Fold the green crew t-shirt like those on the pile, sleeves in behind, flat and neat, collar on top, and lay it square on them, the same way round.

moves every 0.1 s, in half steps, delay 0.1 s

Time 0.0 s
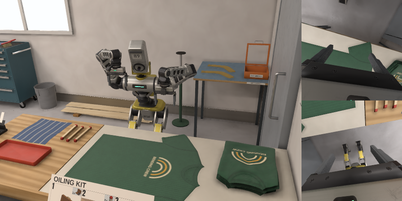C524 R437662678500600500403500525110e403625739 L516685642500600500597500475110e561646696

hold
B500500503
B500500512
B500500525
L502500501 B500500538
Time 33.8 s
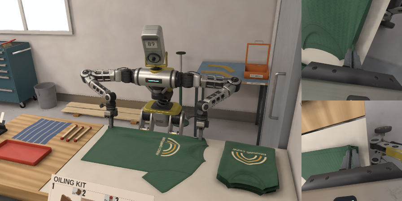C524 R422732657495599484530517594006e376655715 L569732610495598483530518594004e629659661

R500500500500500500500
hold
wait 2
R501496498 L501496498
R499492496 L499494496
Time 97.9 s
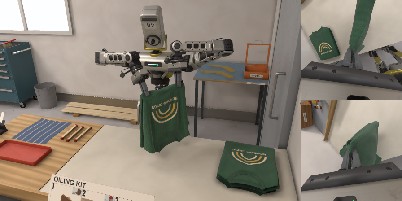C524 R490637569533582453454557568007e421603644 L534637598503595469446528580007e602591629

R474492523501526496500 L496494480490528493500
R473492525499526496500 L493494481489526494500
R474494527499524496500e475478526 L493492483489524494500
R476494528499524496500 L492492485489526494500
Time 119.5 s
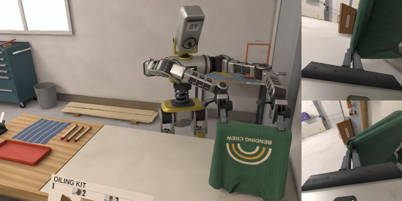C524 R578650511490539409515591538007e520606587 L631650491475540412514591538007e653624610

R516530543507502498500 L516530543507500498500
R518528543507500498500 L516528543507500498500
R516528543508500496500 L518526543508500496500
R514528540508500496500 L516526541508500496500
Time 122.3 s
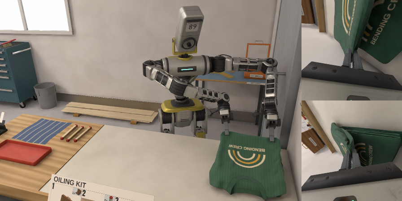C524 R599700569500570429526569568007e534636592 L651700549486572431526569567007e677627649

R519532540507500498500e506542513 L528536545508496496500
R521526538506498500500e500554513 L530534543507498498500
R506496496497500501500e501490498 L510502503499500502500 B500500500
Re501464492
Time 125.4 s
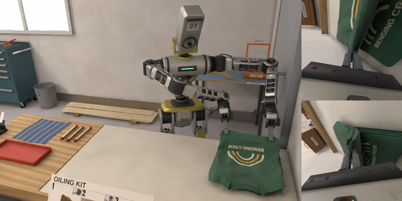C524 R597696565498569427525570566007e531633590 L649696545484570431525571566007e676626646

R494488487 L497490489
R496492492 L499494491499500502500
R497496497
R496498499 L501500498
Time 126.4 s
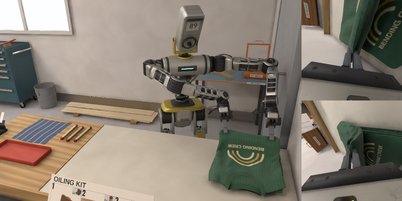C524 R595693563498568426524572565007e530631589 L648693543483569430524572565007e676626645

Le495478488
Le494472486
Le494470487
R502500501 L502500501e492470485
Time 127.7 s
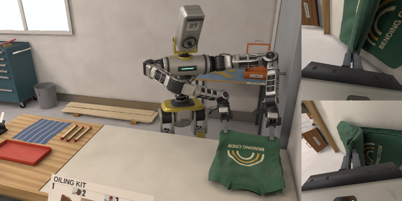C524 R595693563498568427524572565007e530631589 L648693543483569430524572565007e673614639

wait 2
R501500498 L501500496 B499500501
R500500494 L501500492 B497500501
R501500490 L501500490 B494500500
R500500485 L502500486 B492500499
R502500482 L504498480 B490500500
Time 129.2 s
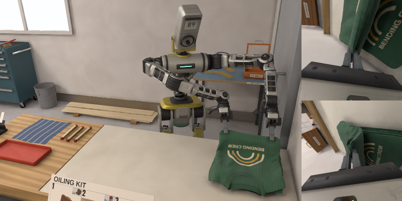C524 R595693562497568427524572565007e529632602 L648694542483569430524572565007e668618642

R502500473 L505500472 B486500500
R502500473 L504500474 B487500500
R501500477 L503500478 B488500500
R502498482 L502500480 B490500500
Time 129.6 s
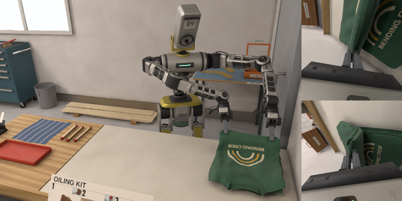C524 R595693563497568427524572565007e528633608 L648694543483569430524572565007e665622645

R502500486 L503500484 B492500500
R502500488 L502500488 B495500500
B497500500
L501500496
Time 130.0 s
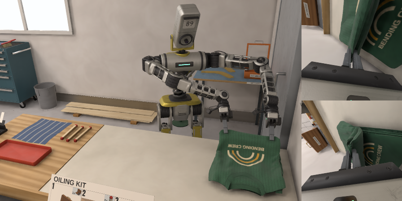C524 R595693563498568427524572565007e529633612 L648693543483569430524572565007e663624646

R500500500
hold
hold
hold
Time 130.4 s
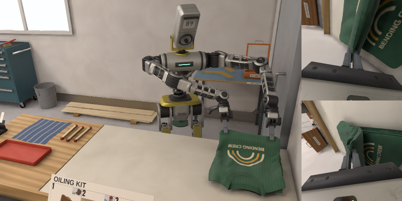C524 R595693563498568427524572565007e529633613 L648693543483569430524572565007e663625646

hold
R500500500
hold
R499500502 L499500502
R496502505501500498500 L500500506501500498500
R498504508 L502504507
R502508507501500498500 L504506508501498498500
R507512511501498498500 L507512511501498496500
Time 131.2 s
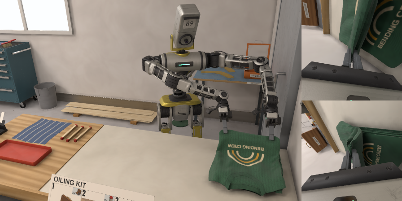C524 R595694564498568427525571566007e528633612 L648694544483569430524572565007e663624647

R508514513501498498500 L509512511
R510516516503498497500 L510516514503498497500
R509518518 L512520516503498497500
R511520518503498497500 L511520518503498497500e508510509
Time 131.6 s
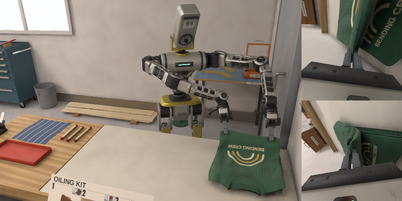C524 R597697566500569427525570567007e529635613 L650697546486571431525570567007e664623647

R510520520503498497500 L512520521503498497500e510512514
R512520521505498497500 L512520521504498495500e509510511
R512520521505498497500 L513518519504498495500e509508511
R510520520504498495500 L512520521506498496500e507508511
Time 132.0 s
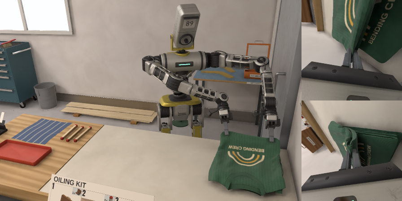C524 R599701570503571429526568569007e530637614 L652701550488573432526568568007e665625650

R512518521504498495500 L512520521506496496500
R510518520505498497500e503506505 L513518519e507508511
R512518521505500497500e508510509 L513518519503498497500e508512515
R512518523504500495500 L514520523506498496500e508512515
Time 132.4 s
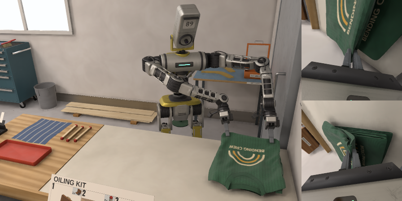C524 R602705575506573432526565571007e531639615 L654705555492575434527565571007e667626652

R514518523504498495500 L514518521506498494500
R510516520506498496500 L512516521504498495500
R512516523506498496500 L512516521504498495500
R512516523506498496500 L514516521506498496500
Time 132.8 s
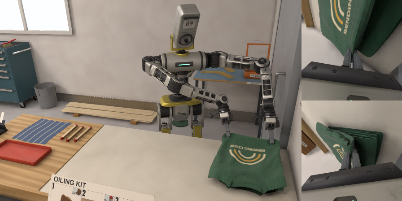C524 R604709579509575434528562573007e532642616 L657709559495577437528562573007e668628655

R510514520506498496500 L512516521506498496500
R509512518 L511514518506498496500
R509512518505498497500 L508512515504498495500e505508512
R506510513 L506508513503498497500e504510508
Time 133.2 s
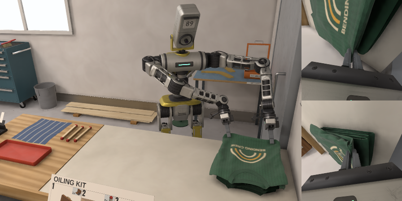C524 R607712583512576437529558576007e533644617 L659712564498580440529558576007e669628656

R505506510503500497500 L507506511e504510508
R504504508 L504504506503500499500
R503502505 L505504504
hold
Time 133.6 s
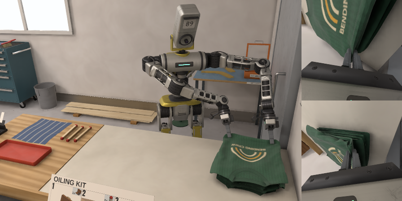C524 R608713586513578438530556577007e533645618 L661713566500581441529556577007e670630658

R499500502
hold
hold
L500500500
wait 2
R498502499502498501500 L500502500
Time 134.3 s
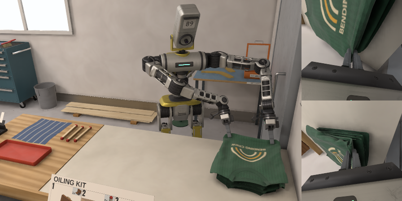C524 R608714586513578438530556577007e533645618 L661714566500581441529556577007e670630658

R498504499 L499504502
R496506501 L497506501501500498500
R495508503 L496506501
R496506501 L496506501
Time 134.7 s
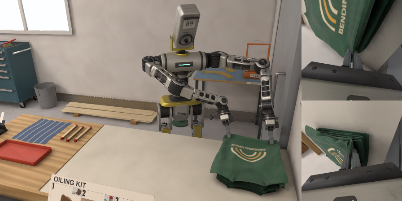C524 R607715586514578439529556578007e533645618 L660714566500581441530556578007e670630658

R497504501501500498508 L498506499500500500507
hold
R500502500500500500507 L498500499500500500508
L498500499
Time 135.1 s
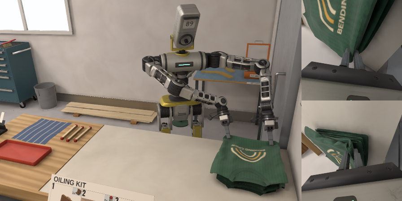C524 R607715586514578439529555578022e532646617 L660715566500581442529556578022e669631658

R500500500 L500498500
R499494504 L501494504
R497484510500500500503 L499486508500500500503
R498474514 L500474515
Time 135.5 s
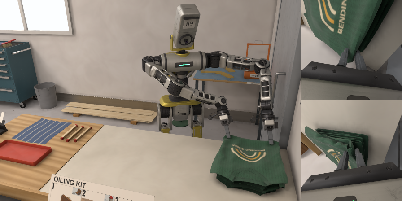C524 R607715587514578439529556578025e532646617 L660715567500581442530556578025e670631658

R496466518 L501466517
R496458518 L501454517
R496448518500500500505e491478489 L499448516500500500505
R496442511 L498440512
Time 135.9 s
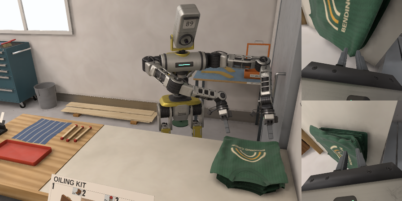C524 R606707590514578439529556578030e530642615 L660706570500581441529556578030e672628664

R498442506 L500442506
R499462502 L499462502
R499484502 L500486500
R500498500
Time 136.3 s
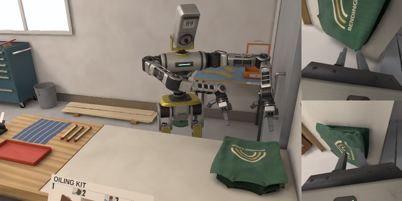C524 R605697592514578439529556578030e529637613 L660696572500581441529556578030e674625669

hold
L500500500
hold
R498498499 L498498499
R494494500503502499500 L496496499502500501500
R484490497504502495503 L495490496
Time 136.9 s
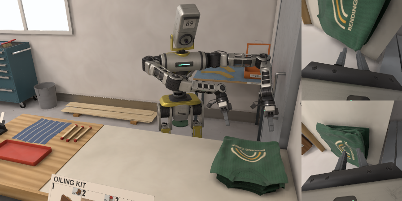C524 R605696592514578439529555578030e529636613 L660696572500581442529556578030e674625669

R475484494504502493500 L492486493504502501500
R469480492505502491504 L487480489506504500500
R461476490507504490500 L483476486506504500500
R454474487508504488505 L480472485506504500500
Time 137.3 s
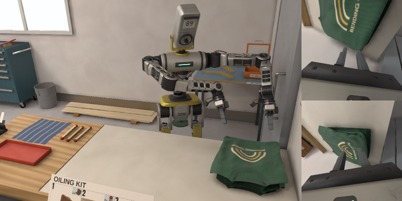C524 R600693590518579442533551579037e522635609 L658693570499583444531553579030e673624667

R449472483509506486500 L478470484508504501500
R448474479509506486504 L475468481508506501500
R449478475509506484500 L473470481508506502500
R452482474511506485505 L471470480510506503500
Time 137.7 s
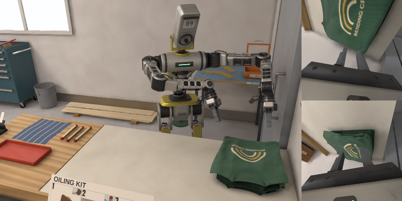C524 R589687587524581446541542581046e507633604 L652686566497586449533549581030e672621663

R455488471511504485500 L469472478510504501500
R458492468509502486505 L469474478508504501500e480478464
R460496466509500486500 L467476479508504501500
R463500465509498486505 L468476477508502501500
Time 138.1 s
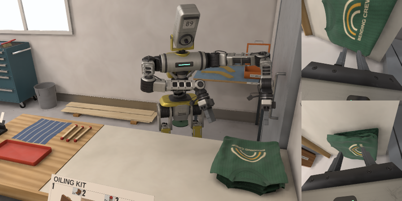C524 R579684580532581451547531582056e492633603 L646680562494589455535544583030e668618656

R464504461509494486500 L466476476510500501500
R465508457508492488504 L466478476510500501500
R466510455508492488500 L464480476510500501500
R467512454509490486505 L460480474510500501500
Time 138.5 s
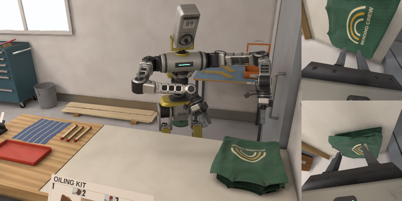C524 R572685572541581458546521586065e479635604 L639676557493592462536538585030e663615647

R466514449509490486500 L458482474510500501500
R467518447508492488500 L458482474508498501500
R471520447508492488500 L458484474508498502500
R473524447508490488500 L458484474508500502500
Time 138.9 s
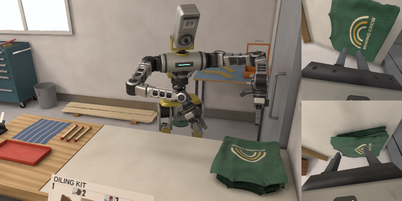C524 R565689561552579467542511590070e470638607 L630671551492595468535532588030e655613638

R475526448508492488500 L460488474508500501500
R479524453506494489500 L463488478508500501500
R485520462504494493500 L470490482506500500500
R491516470502494494500 L477494486504500501500
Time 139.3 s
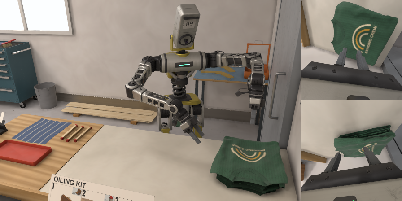C524 R560694550560576474537502593070e470643608 L621669546491596474534527590030e646612630

R494512479502496494500 L484498491502500501500
R495510488 L491498495502500501500
hold
hold
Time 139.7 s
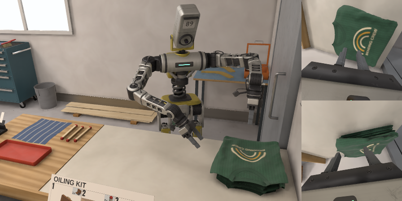C524 R558696546563574477535500594070e472646608 L618668544491597476534525590030e641612627

L500500500
hold
R498500499 B504500500
B516500500
B531500500
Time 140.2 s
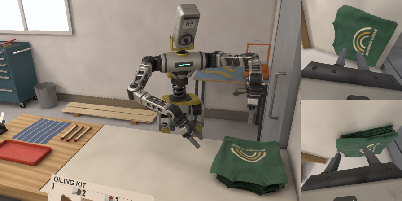C524 R558696546563574476535500594070e472646608 L618668544491597476534526590030e641612627

B543500500
B546500501
B540500501
L499498502 B524500500
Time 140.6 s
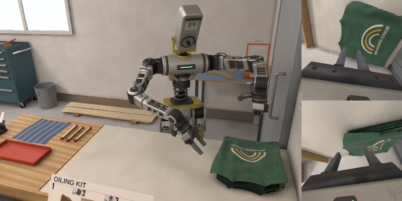C524 R560697529563574477535500594070e474646592 L620668527491597476534526591030e643612611

hold
hold
hold
R501502498
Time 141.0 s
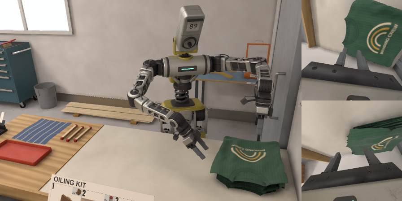C524 R561696524563574477535500594070e475646585 L621668522491597476534525590030e643613605

hold
hold
hold
R499498502 L500500500499498502500
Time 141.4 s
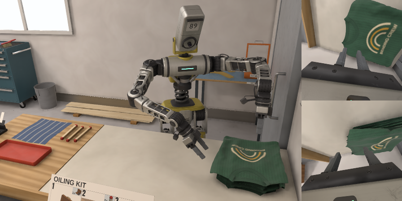C524 R561696524563574477535500594070e475646586 L621668522491597476534526590030e643613605

R499496504 L498500499499494502504
R496494505499500502500 L496500501501488504500
R496490507501500503500 L494500500500486506507
R497488510501500503500 L494504500499482508500
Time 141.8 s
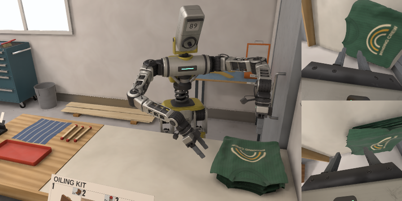C524 R561696524562575477535500594070e474646586 L621668522490596476529526592034e644612605

R496484511501500503500 L492506499499476508505
R496482513501500503500 L489508501501472511500
R493480515501500504500 L487508502500470513506
R493480517501500504500 L487512502500468513500
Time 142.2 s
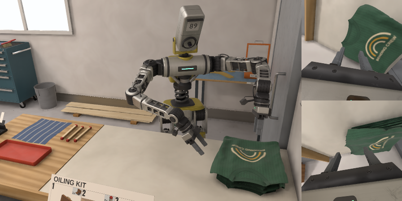C524 R560692527561576477535500594070e472643586 L619669522488596474512528595043e645613606

R494478517503500505500 L487516500500466513505
R494480519 L485518501500466515500
R494480517501500504500 L483520501500466515506
R494480517501500504500 L483522501500468513500
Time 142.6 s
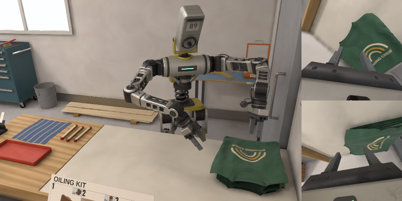C524 R558688530558578478535500594070e469640586 L616672522485594470485528595054e646614607

R494478517503500505500 L483524501500468513506
R493478517 L482526503500466515500
R494478517503500503500 L480528502500466515505
R494478519503500505500 L480528502500466513500
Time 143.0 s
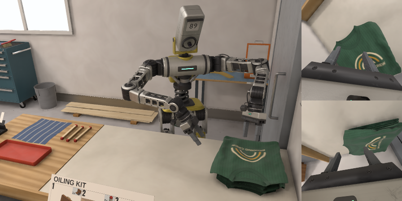C524 R557684534556580479536500593070e467637586 L612677522484593466460525588066e647616607

R494478517 L480530502500466513506
R493480517501500504500 L480530502500466513500e495500496
R494478517501500504500 L480532502500466515506
R494478519503500505500 L479530501498468514500
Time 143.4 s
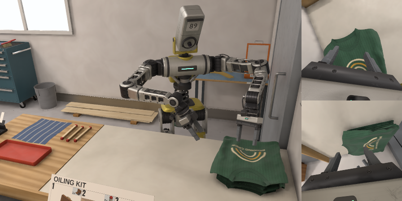C524 R556679538553582479536500593070e465633587 L608684523484591462437520575077e647617606

R494478517 L480534502500470513500
R494478517503498503500 L479538501500472513500
R493480517503498505500 L476544503500476515500
R493480517501500504500 L473550504500478515500
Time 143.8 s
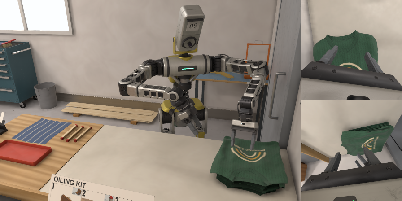C524 R554674542551584481535500594070e463630587 L603691523484590458420513558083e646619605

R494478517501500504500 L476554503500478513503
R495482515 L476550503499480510500
R496484511501500503500 L479546501499482510500
R496488511501500503500 L482538503499486508500
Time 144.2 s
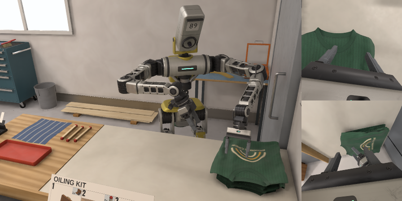C524 R553670545548585481535500594070e462628587 L598702524483588455411505544086e643624603

R497490510501500503500 L487530502500490506500
R498492506 L491522501499492504500
R499494504 L494516500499494502500
hold
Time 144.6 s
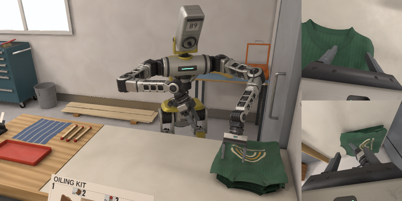C524 R552667547547586482535500594070e461626588 L595709524482587453407501536086e641627602

hold
L500500500
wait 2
L500504500
L500510500
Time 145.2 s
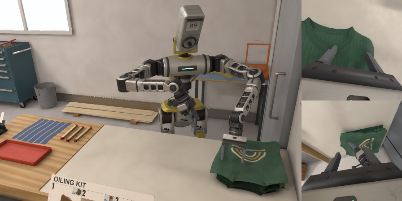C524 R552667547547586482535500594070e461626588 L594710524483587453406500535086e640628602

L499514497499500502500
L499516497
L499518497e489502494
L498518499e489504494
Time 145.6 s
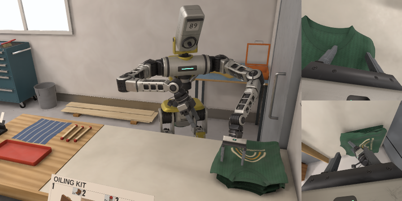C524 R552667547547586482535500594070e461626588 L594713524482586453406500535086e640630601

L499514497
L500512500
hold
hold
